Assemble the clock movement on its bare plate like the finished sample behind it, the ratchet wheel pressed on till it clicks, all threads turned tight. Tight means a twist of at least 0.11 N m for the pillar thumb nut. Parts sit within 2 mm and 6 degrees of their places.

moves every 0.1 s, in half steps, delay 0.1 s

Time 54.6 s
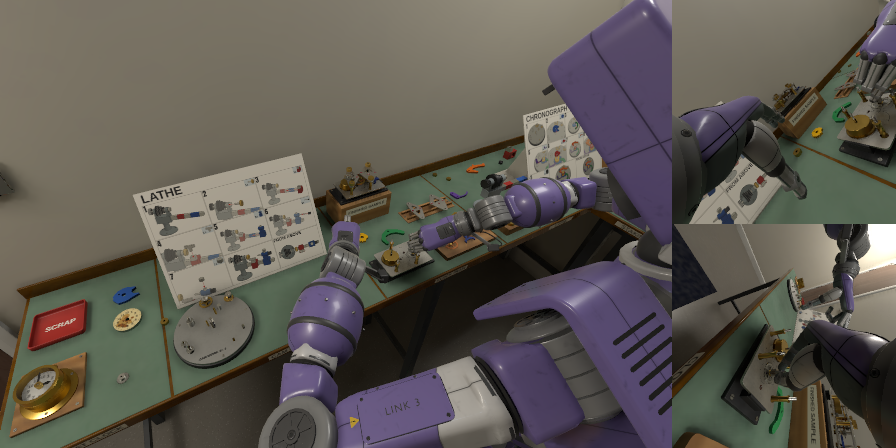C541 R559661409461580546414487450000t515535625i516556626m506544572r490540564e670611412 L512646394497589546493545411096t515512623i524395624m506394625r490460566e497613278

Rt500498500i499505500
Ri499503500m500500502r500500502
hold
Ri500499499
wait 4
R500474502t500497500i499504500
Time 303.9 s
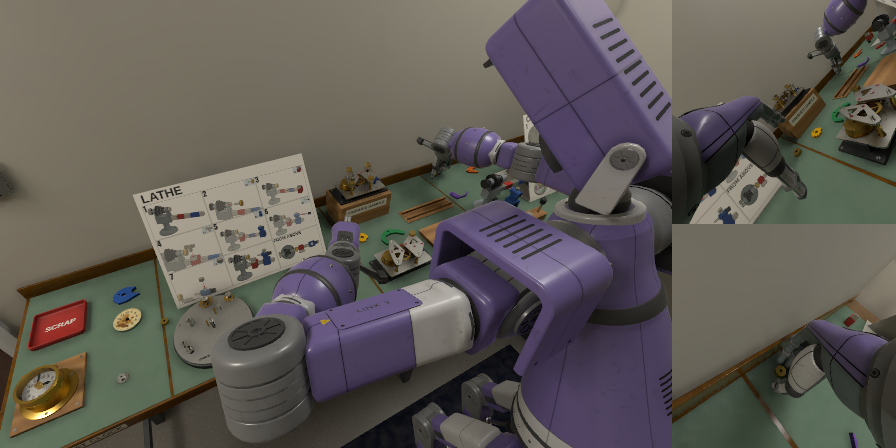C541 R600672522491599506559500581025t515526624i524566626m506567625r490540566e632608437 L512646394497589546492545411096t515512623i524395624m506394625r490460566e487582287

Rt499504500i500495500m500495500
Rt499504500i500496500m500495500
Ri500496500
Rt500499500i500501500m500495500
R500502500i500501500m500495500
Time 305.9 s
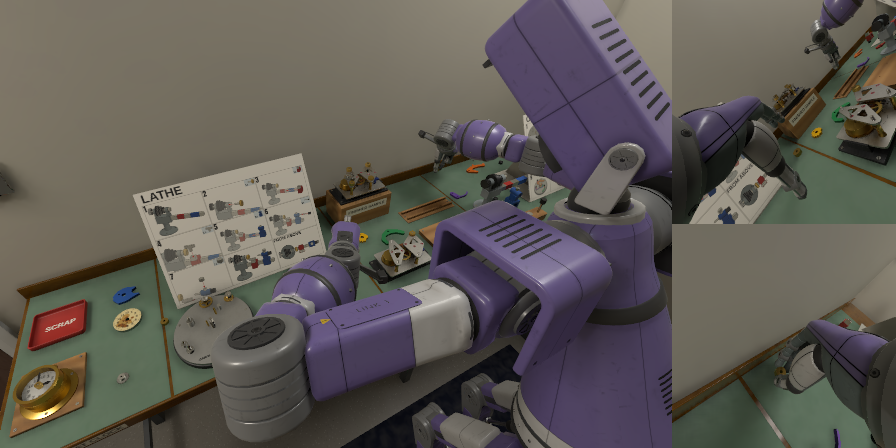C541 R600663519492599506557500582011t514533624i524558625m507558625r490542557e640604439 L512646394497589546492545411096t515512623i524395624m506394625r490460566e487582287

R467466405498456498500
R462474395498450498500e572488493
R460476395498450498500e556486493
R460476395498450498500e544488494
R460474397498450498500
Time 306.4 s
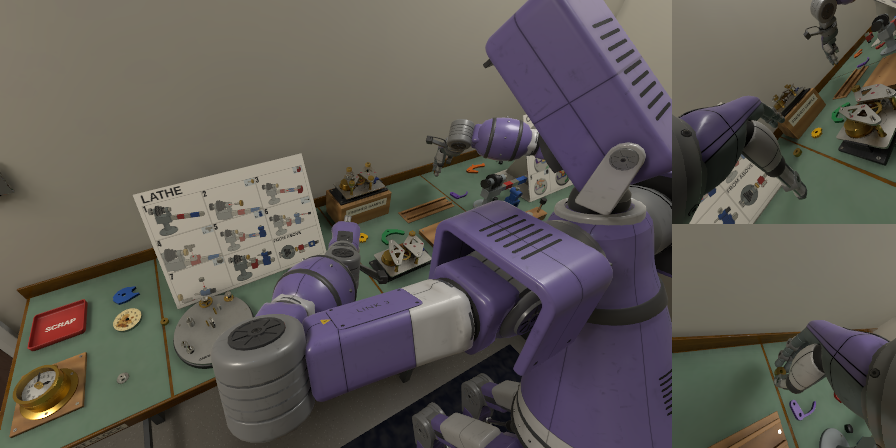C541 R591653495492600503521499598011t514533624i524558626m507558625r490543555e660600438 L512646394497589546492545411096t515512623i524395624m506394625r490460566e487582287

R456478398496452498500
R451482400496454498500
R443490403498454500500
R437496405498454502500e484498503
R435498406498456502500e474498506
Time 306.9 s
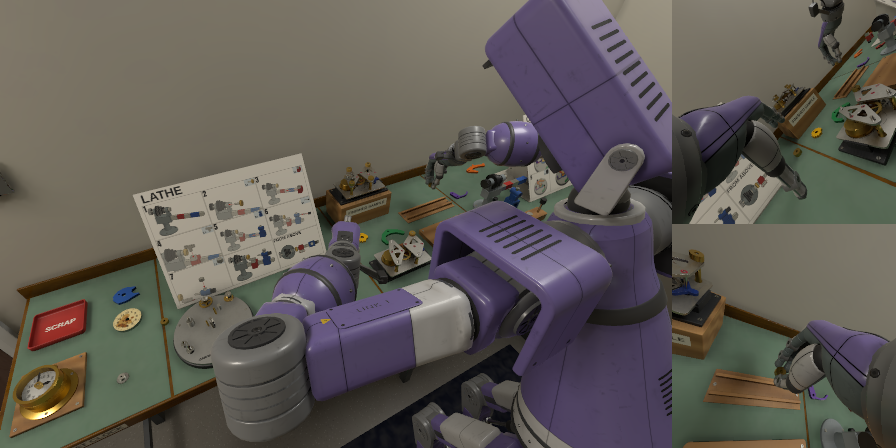C541 R579648467493600499478500598011t514533624i524558626m507558625r490543555e664600437 L512646394497589546492545411096t515512623i524395624m506394625r490460566e487581287

R435498410498458502500e467502507
R437500409496458500500
R435498410498458500500
R435500410498458502500
R435500410498458502500e446504505
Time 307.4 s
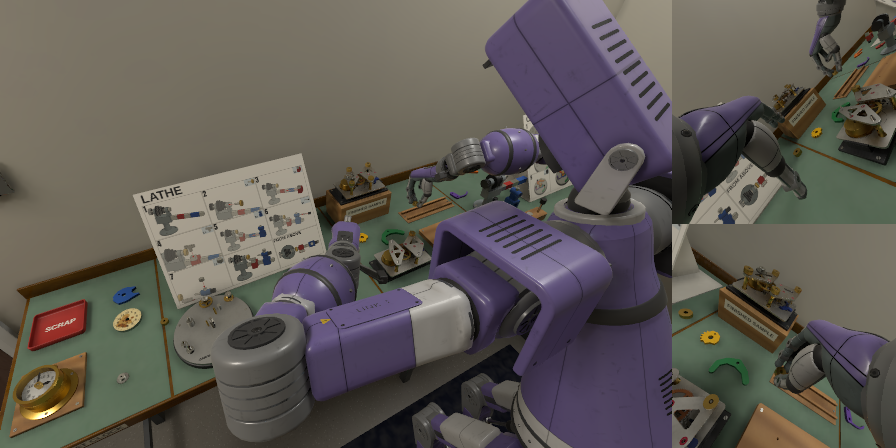C541 R562647442494600495441501581011t514533624i524558626m507558625r490543555e655601439 L512646394497589546492545411096t515512623i524395624m506394625r490460566e487581287

R436500412498458502500e442500503
R438500413498460502500
R447506427498466502500
R461514443498474502500
R479526470498486500500
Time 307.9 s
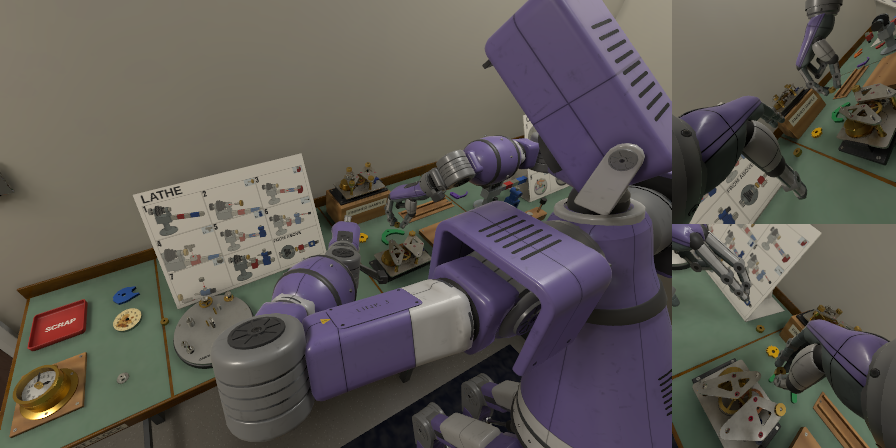C541 R546648419495600491416500554011t514533624i524558626m507558625r490543555e639602439 L512646394497589546492545411096t515512623i524395624m506394625r490460566e487581287

R495534490
R500526500
R500510500500500502500
hold
hold
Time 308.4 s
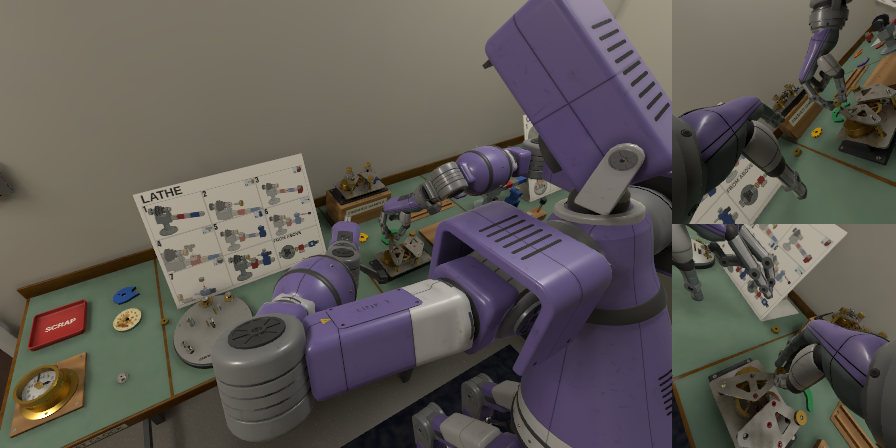C541 R543654415495599490413500549011t514533624i524558626m507558625r490543555e637606438 L512646394497589546492545411096t515512623i524395624m506394625r490460566e487581287

hold
R502500500
R504500498
R504500498
hold
hold
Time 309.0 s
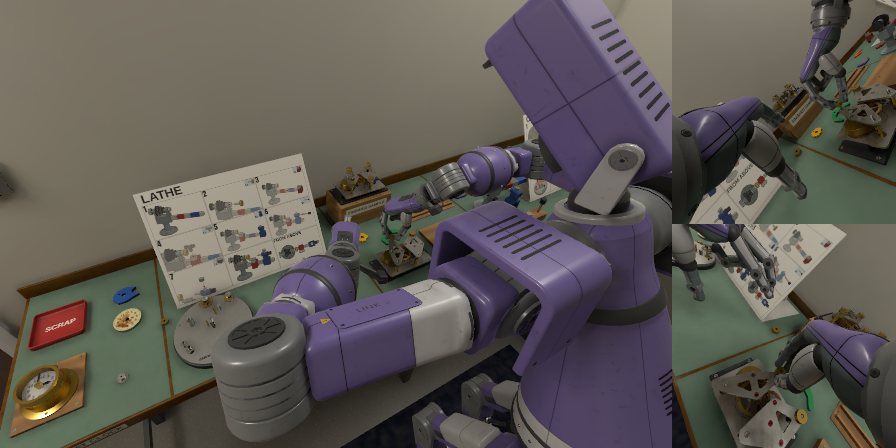C541 R544654414495599491413500549011t514533624i524558626m507558625r490543555e637607438 L512646394497589546492545411096t515512623i524395624m506394625r490460566e487581287

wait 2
R500502500
R502504498
R502508498
R502508500
R500508500
R500510500
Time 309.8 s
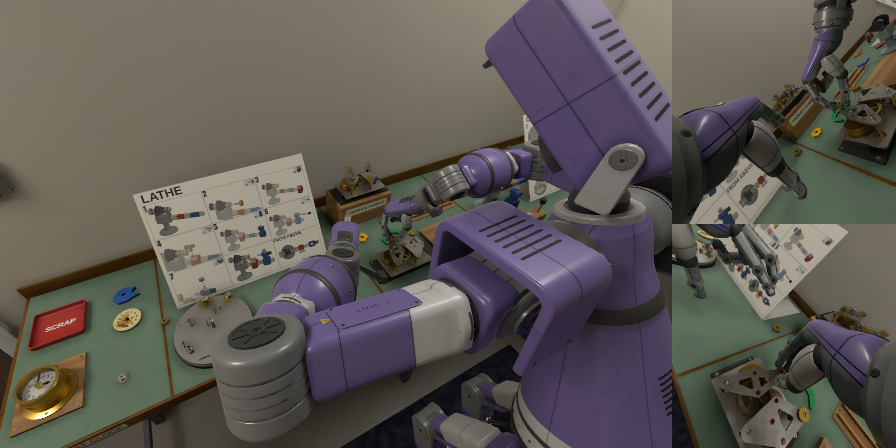C541 R544655414495599491413500549011t514533624i524558626m507558625r490543555e638607438 L512646394497589546492545411096t515512623i524395624m506394625r490460566e487581287

R500508500
hold
hold
hold
R500502498502526498500t502511497i499493498m499494498e478500498
R502502498506550495500t502512496
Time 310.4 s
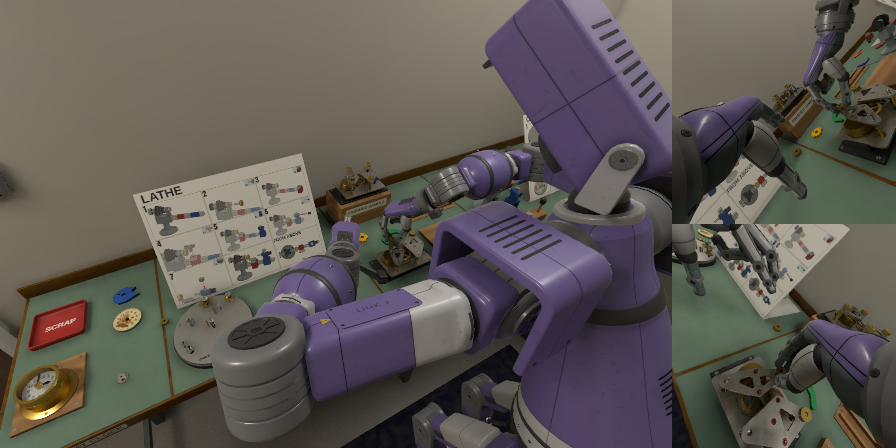C541 R544656414495599491413500549011t514533624i524558626m507558625r490543555e638608438 L512646394497589546492545411096t515512623i524395624m506394625r490460566e487581287

R500502496506560495500
R500502496505562493500i498493497
R498500498505562493500
R498502496503562494500e429508474
R498502496503562492500e428484479
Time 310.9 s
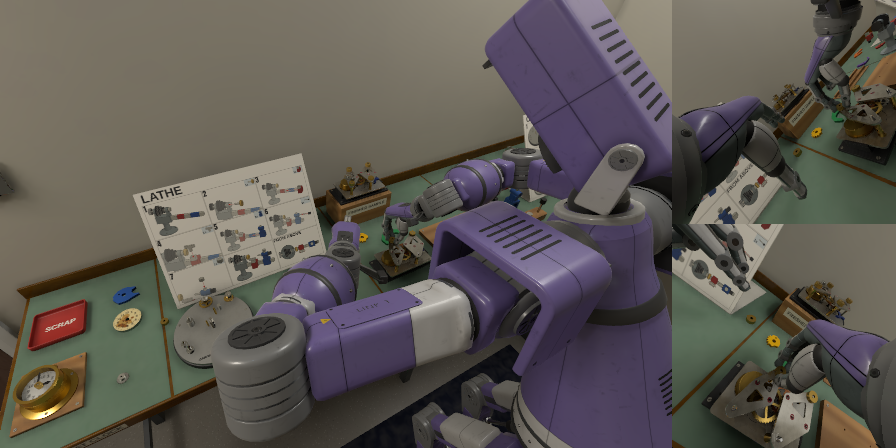C541 R544656414496600497449500586009t514534624i524558625m506558625r490543555e623612434 L512646394497589546492545411096t515512623i524395624m506394625r490460566e487581287

R498502496503558492500e430466482
R498500498502536496500
R500500498500514498500
hold
hold
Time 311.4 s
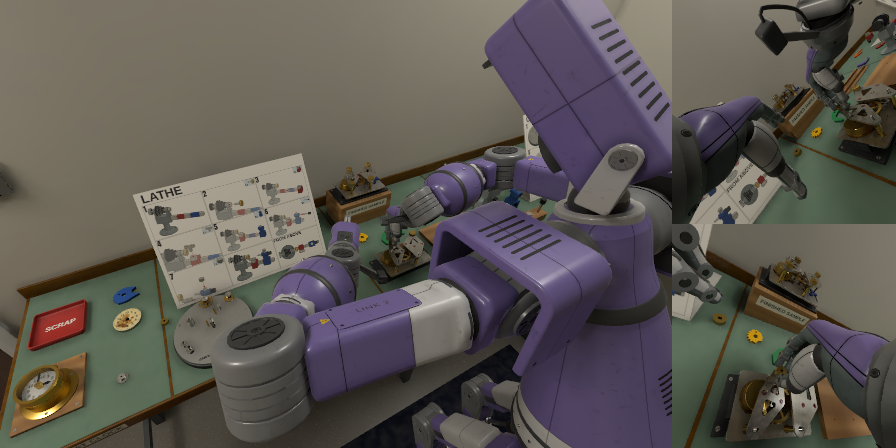C541 R544656414500600500486500599009t513534624i524558625m506558625r490543555e610608430 L512646394497589546492545411096t515512623i524395624m506394625r490460566e487581287

R500502498500496500500t503508498i499494498m500495498e498486504
R500502500500486500500t501503499i500498499m500498499e505472510
R500502500500450500500t500499500i500501500m500501500e534460525
R500502500498412500500t500499500i500502500m500502500
R502502500498394500500t500498500i500502500m500502500
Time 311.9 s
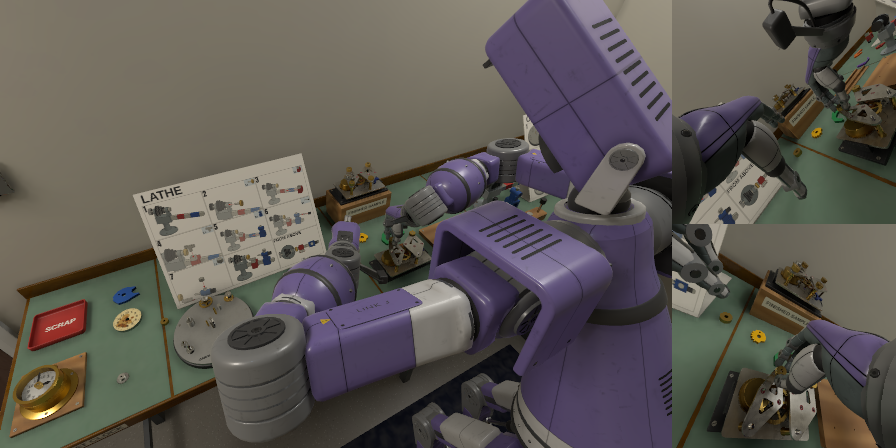C541 R544656414500600500470500595011t514533624i525559625m506559625r490543555e613603433 L512646394497589546492545411096t515512623i524395624m506394625r490460566e487581287

R502500500500390500500t500498500i500502500m500502500
R500500500500390500500t500497500i500503500m500504500
R500500502498390500500t500497500i499503500e566462516
R500500502498402500500
R500496504498418502500t499500500i500501500m500501500r500500501
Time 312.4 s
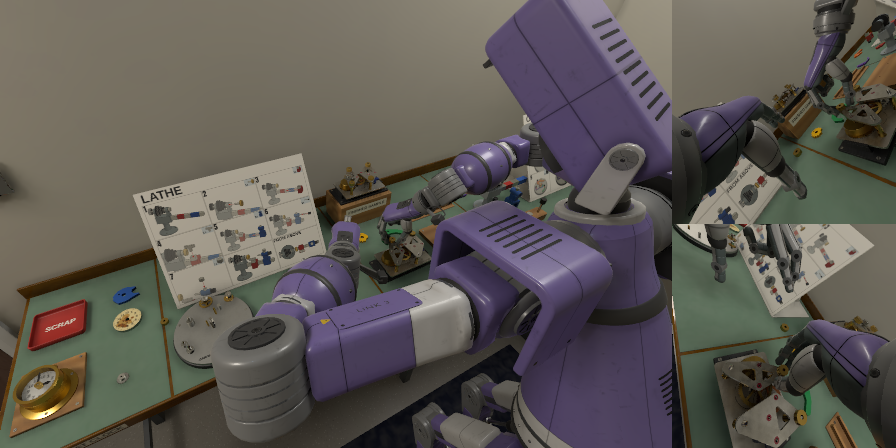C541 R544657413502600500403502526019t514530624i524563625m506563626r490543555e634595440 L512646394497589546492545411096t515512623i524395624m506394625r490460566e487582287

R498498504498426502500t501500500m500501500r500498505
R498498504498428500500r500497506
R498498502500430500500r500497507
R498500500500426500500r500499506e481550494
R498502500498414500500e465568487
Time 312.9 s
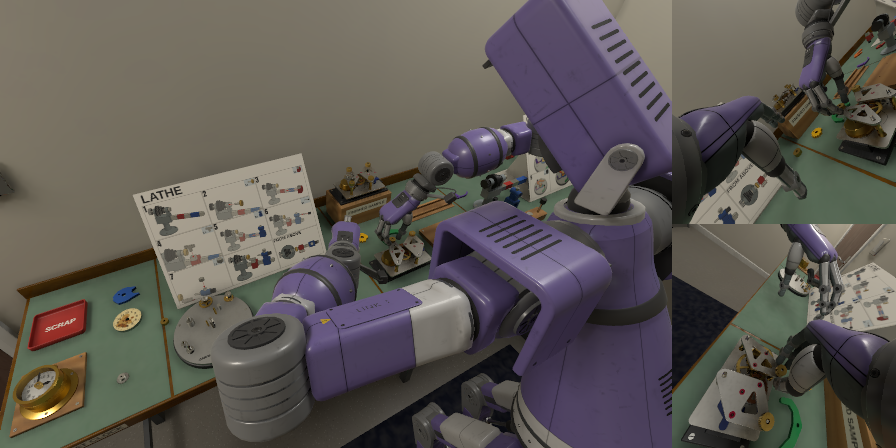C541 R544657414501600501410501457020t514529624i524564625m506565626r490540561e635590441 L512646394497589546492545411096t515512623i524395624m506394625r490460566e487581287

R500500500498402500500
R500500500500394500500i499501500
R498500500500390500500
R498500500500388500500r500500501e392494460
R498500498502390500500
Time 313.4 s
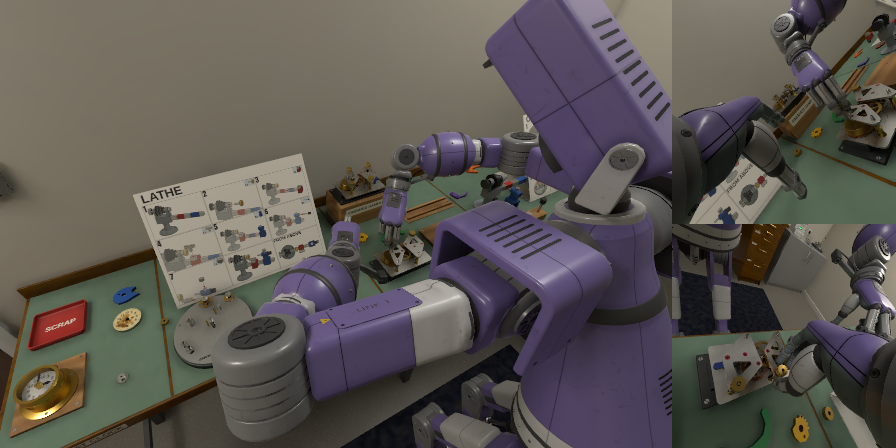C541 R544657414500600499478499402021t515529624i524565625m506565626r490540565e618602435 L512646394497589546492545411096t515512623i524395624m506394625r490460566e487581287

R498500500504390500500
R498500500504390500500e411480444
R500500500502422498500
R500498502
hold
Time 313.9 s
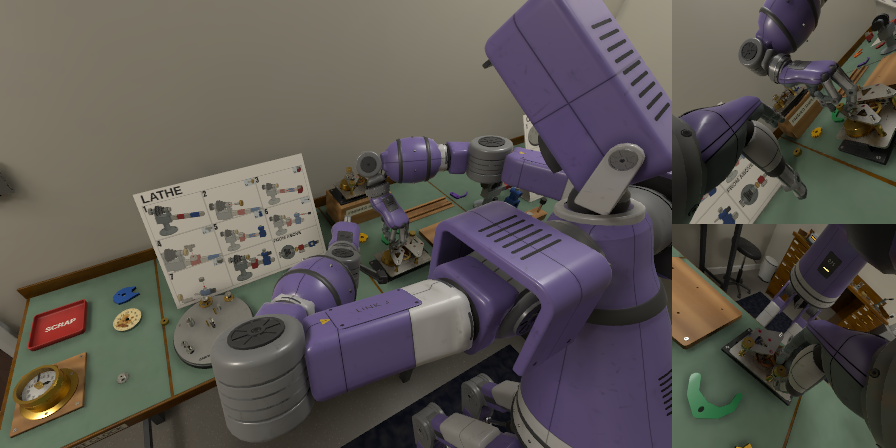C541 R543657414500600499565499424021t515529624i523565625m506565626r490540566e595598422 L512646394497589546492545411096t515512623i524395624m506394625r490460566e487581287

hold
R500502500502500500500
hold
Rt500503501i500496500m501495500
R500500502i500495500
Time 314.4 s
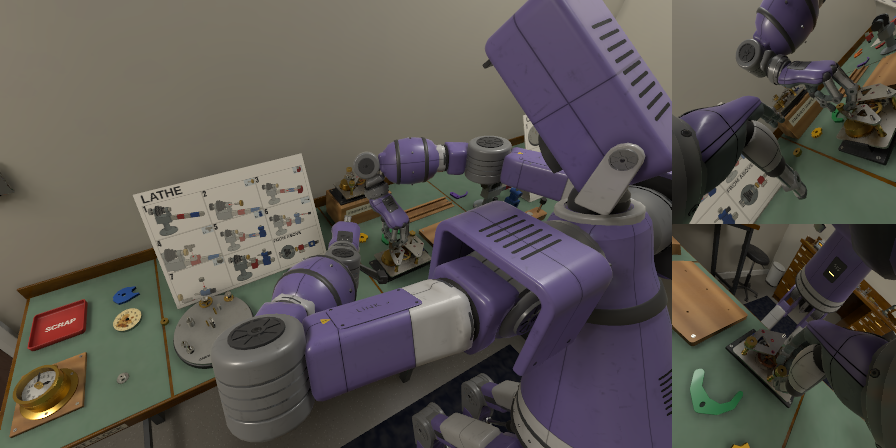C541 R543657414500600500567500425021t515529624i523565625m506565626r490540566e594598422 L512646394497589546492545411096t515512623i524395624m506394625r490460566e487581287

Rt500504500m500495500
Rt500506500i500495500m500494500
Rt500506500i500495500m500499500
Rt501502500i500499500m500498499
Rt501508497i499497498m499495497r500501498
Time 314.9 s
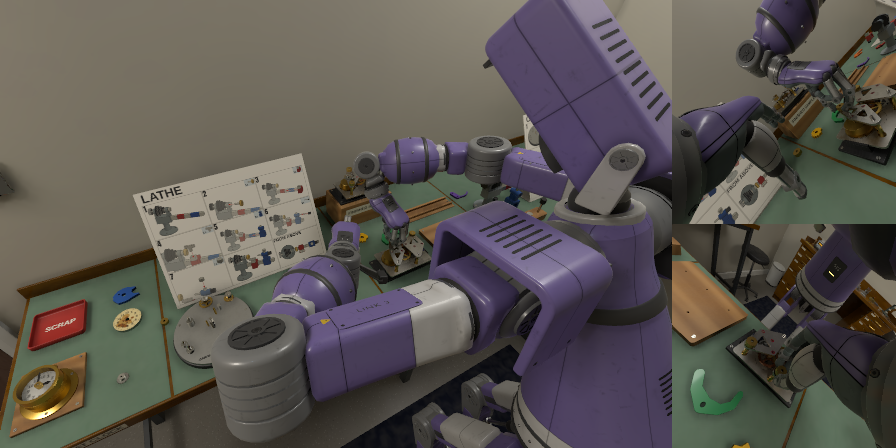C541 R544656414500600500567500425012t515533625i524560626m507560627r490540566e594598422 L512646394497589546492545411096t515512623i524395624m506394625r490460566e487581287

Rt502514494i499494497m499491496r500500497
R500500500500516500500t502515494i499493497
R500500500500558500500t502515495i499492498m500491497r500500497
R502500502500596500500r500500497e575514549
R502500502500610500500t502516495i498491497m500493497
